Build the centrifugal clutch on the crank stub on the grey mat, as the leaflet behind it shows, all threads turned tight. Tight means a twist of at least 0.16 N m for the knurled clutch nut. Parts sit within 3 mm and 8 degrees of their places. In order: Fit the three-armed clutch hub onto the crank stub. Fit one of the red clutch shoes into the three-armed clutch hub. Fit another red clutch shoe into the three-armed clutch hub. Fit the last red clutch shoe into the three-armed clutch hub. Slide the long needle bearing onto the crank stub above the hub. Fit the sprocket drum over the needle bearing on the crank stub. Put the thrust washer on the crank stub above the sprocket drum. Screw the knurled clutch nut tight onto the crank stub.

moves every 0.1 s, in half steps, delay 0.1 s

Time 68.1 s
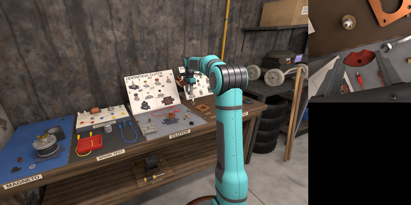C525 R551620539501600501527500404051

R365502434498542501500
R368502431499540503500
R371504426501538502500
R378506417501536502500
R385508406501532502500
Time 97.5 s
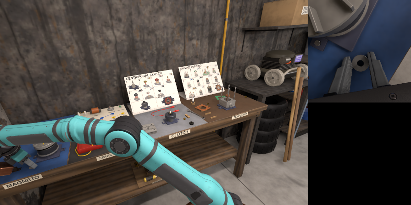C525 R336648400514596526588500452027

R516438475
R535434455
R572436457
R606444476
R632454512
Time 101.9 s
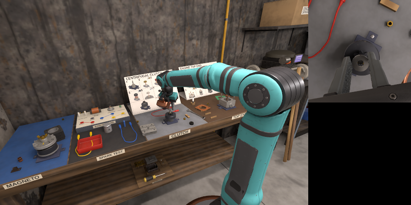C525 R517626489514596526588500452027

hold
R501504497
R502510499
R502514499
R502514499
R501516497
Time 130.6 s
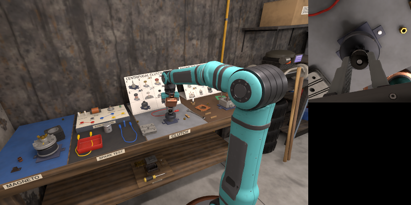C525 R516630488500600500599500489027

R501498497500628500500
R501498497500628500500
R501498497500630500500
R501498497500630500500
R501498497500630500500
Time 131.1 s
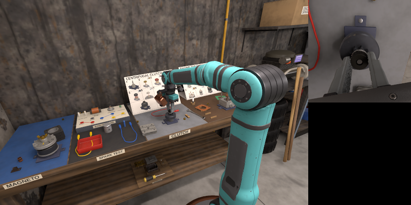C525 R516630488500600500541500409027

R501498497500630500500
R501498497500630500500
R501498497500628500500
R501498497500628500500
R501498497500628500500
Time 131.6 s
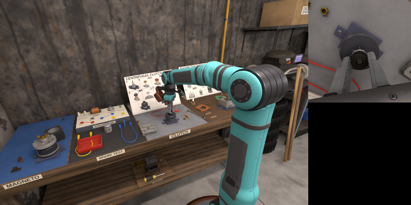C525 R516630488500600500442500418027

R501498497500630500500
R501498497500630500500
R501498497500630500500
R501498497500630500500
R501498497500630500500
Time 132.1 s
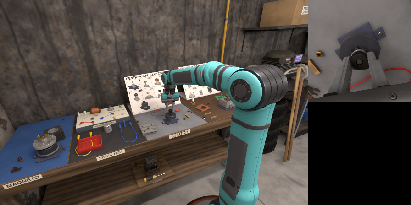C525 R516630488500600500400500509027

R501498497500628500500
R501498497500628500500
R501498497500628500500
R501498497500630500500
R501498497500630500500
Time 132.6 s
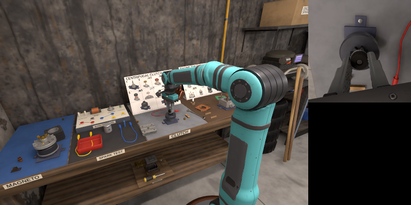C525 R516630488500600500458500591027

R501498497500630500500
R501498497500630500500
R501498497500630500500
R501498497500628500500
R501498497500596500500
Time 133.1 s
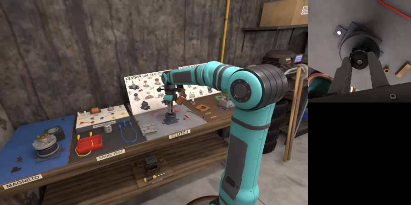C525 R516630488500600500557500582027

R501498497500550500500
hold
hold
R501498497500490500510
R501498497500472500508
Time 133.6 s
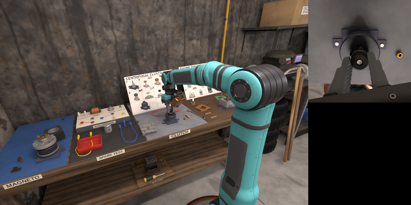C525 R516630488500600500580500560027

R501498497500436500500
R500496500500402500500
R500496500500380500500
R500498500500374500500
R501498497500374500500
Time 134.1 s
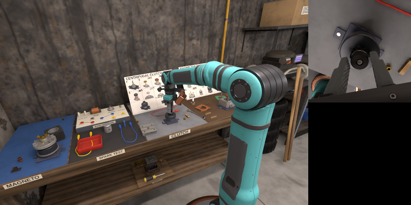C525 R516630488500600500527500596035

R501498497500374500500
R501498497500374500500
R501498497501374502500
R501498497501374502500
R501498497500374500500
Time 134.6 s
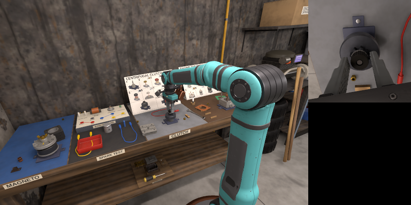C525 R516630488500600500432500574035

R502498499500374500500
R500498500500374500500
R502496499501374502500
R501496497501374502500
R501498497501374502500
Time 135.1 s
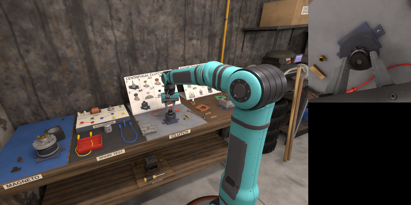C525 R516630488500600500402500481035

R501498497500380500500
R501498497500418500500
R501498497500462500500
hold
R500498500
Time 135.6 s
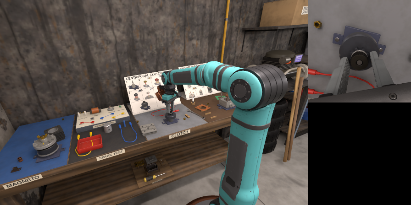C525 R516630488500600500435500424035

hold
R502498499500502500482
R501498497500510500500
R501498497500526500500
R501498497500564500500
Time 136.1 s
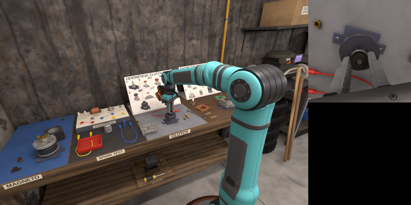C525 R516630488500600500432500427027

R501498497500598500500
R501498497500620500500
R501498497500624500500
R501498497500624500500
R501498497500624500500
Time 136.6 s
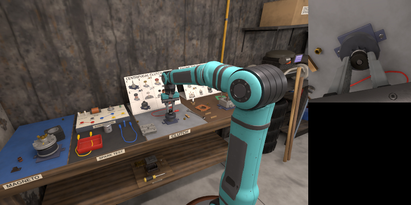C525 R516630488500600500400500500027

R501498497500626500500
R501498497500626500500
R501498497500626500500
R501498497500626500500
R501498497499626498500
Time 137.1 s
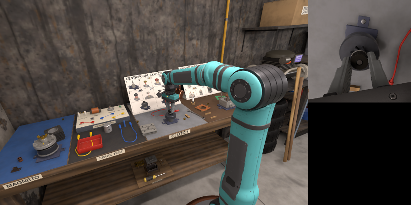C525 R516630488500600500447500585027

R501498497499626498500
R501498497500626500500
R501498497500626500500
R501498497500626500500
R499498498500620500500
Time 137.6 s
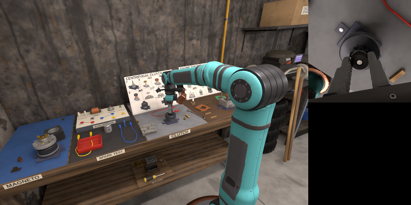C525 R516630488500600500543500591028

R499498498498584501500
R501498497498542501500
R501498497
hold
hold
